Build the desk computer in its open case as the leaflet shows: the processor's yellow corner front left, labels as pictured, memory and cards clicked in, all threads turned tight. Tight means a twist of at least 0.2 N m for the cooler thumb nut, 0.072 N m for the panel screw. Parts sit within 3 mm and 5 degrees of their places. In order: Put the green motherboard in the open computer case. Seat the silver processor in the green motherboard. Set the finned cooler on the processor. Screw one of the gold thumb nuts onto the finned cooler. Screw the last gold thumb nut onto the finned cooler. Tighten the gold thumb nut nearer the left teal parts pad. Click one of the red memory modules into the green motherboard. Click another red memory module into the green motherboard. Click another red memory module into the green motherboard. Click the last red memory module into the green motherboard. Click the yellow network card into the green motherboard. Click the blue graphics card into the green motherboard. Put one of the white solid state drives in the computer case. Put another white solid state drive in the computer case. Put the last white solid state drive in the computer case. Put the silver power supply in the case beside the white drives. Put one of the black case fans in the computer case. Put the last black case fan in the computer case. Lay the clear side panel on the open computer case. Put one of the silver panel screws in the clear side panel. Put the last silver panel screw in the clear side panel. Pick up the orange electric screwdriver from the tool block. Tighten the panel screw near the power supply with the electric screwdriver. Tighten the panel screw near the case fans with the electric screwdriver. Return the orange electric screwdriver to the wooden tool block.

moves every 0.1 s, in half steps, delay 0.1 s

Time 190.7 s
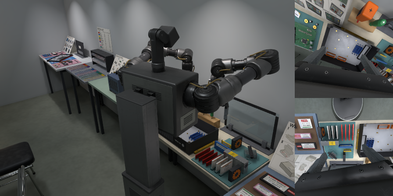C525 R585685562500600500428500570110e636599534 L560695669500600500572500430110e502606666

hold
B500500502
B500500508
B500500516
B500500524
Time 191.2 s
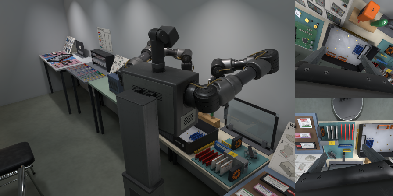C525 R585685564500600500427500568110e636599538 L557695670500600500573500432110e499606666

L496500502 B500500532
B500500540
B500500546
R497500501 L497500501 B500500553
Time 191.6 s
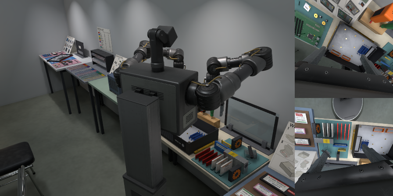C525 R580685572500600500421500561110e634599549 L542695675500600500579500439110e488606666

B500500559
B500500565
B500500568
R497498501 B500500572
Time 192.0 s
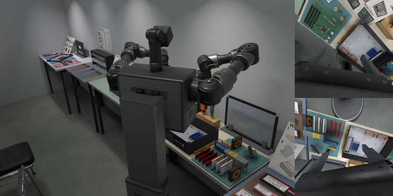C525 R570685587500600500411500545110e628599573 L513695681500600500589500455110e463606662

L498498499 B500500575
B500500580
B500500580
L498500499 B500500582
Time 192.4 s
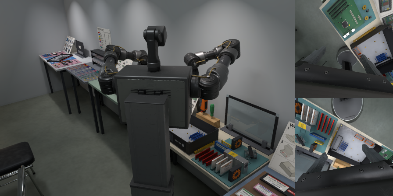C525 R550685604500600500402500520110e608599609 L471695680500600500598500480110e424606646

B500500582
R500500500 B500500582
B500500582
B500500579
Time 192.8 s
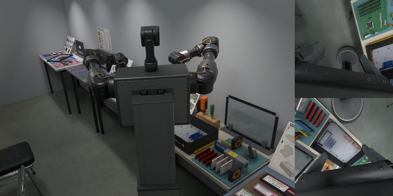C525 R531685614500600500400500498110e590599628 L437695671500600500600500502110e402606631

B500500577
B500500573
B500500570
B500500564
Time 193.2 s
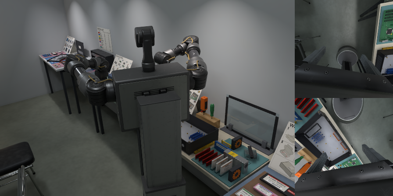C525 R507685620500600500404500473110e557599650 L402695651500600500596500527110e376606600

B500500559
R503500499 B500500553
B500500547
R503500499 L502498501 B500500540
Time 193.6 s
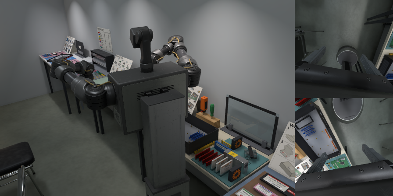C525 R493685620500600500409500459110e540599657 L384695635500600500591500541110e367606583

L503500502 B500500532
B500500524
B500500517
R504500501 L503498502 B500500509
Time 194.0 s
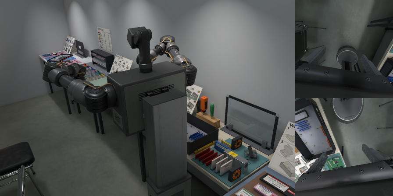C525 R484685620500600500413500451110e526599661 L375695625500600500587500549110e362606570

B502500503
B509500500
B520500499
B530500499
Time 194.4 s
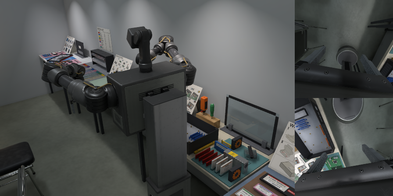C525 R483684621500600500413500450110e523599663 L373694625500600500586500550110e360606569

B540500500
B547500500
B554500500
R499500502 B558500501
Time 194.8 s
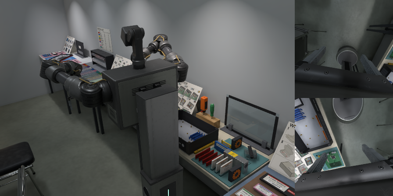C525 R472685640500600500413500450110e512599682 L362695645500600500586500550110e349606588

B563500501
B564500501
B564500501
B563500501
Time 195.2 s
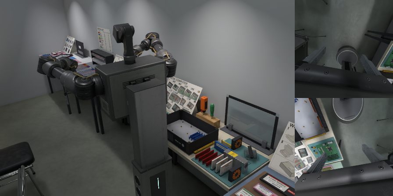C525 R457685664500600500414500450110e497599706 L348695668500600500586500550110e335606612

B559500500
B555500500
B547500500
B539500501
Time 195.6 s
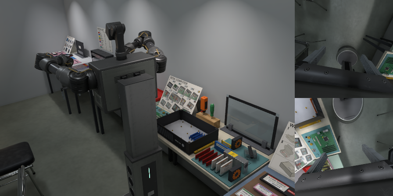C525 R445685686500600500414500450110e485599727 L335695689500600500586500551110e323606633

B530500501
B520500500
B509500500
B502500498
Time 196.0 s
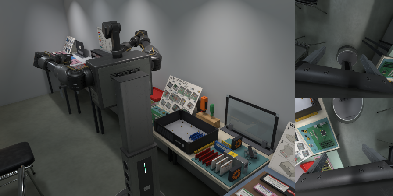C525 R440685694500600500414500450110e480599735 L330696698500600500586500551110e318606641

B500500492
B500500485
B500500478
L501502506 B500500471
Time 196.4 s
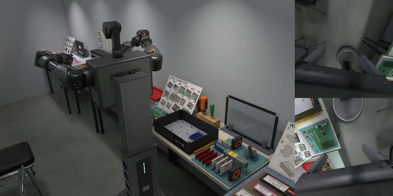C525 R443684693500600500412500452110e483599734 L334695700500600500588500548110e319606644

B500500464
B500500458
R504498498 L503498499 B500500453
B499500447
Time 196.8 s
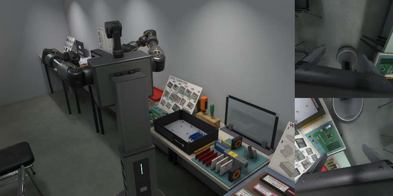C525 R456685694500600500407500464110e502599729 L349695716500600500593500536110e327606662

L502500501 B499500442
B500500437
R503500499 B501500433
B500500429
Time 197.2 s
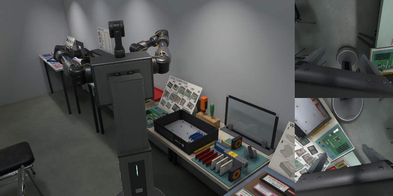C525 R472685692500600500402500480110e520599721 L369695731500600500598500520110e337606679

B500500425
L503498499 B500500423
B500500420
B500500418
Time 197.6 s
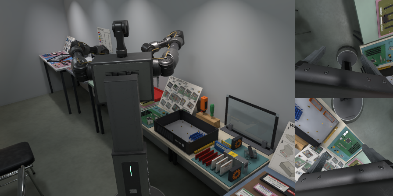C525 R493685686500600500400500503110e546599703 L402695747500600500600500497110e359606703

R501500498 B500500417
B500500417
B500500417
B500500417
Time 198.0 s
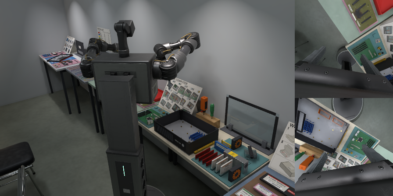C525 R517685671500600500405500531110e575599668 L447695756500600500595500469110e397606728

B500500418
B500500420
B500500422
B500500424
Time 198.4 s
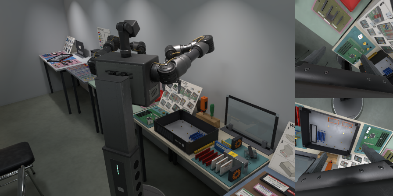C525 R533685653500600500415500553110e588599637 L486695752500600500585500447110e430606737

B500500427
B500500432
B500500437
L497500501 B500500442
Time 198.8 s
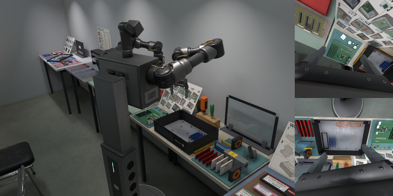C525 R542685637500600500427500568110e593599614 L515695743500600500573500432110e454606739

B500500445
R499500502 L497500501 B500500452
B500500459
B500500464
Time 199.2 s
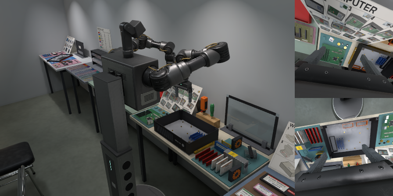C525 R548685621500600500440500580110e594599587 L539695731500600500560500420110e481606737

B500500471
L496500502 B500500476
B500500484
R498498503 B500500491
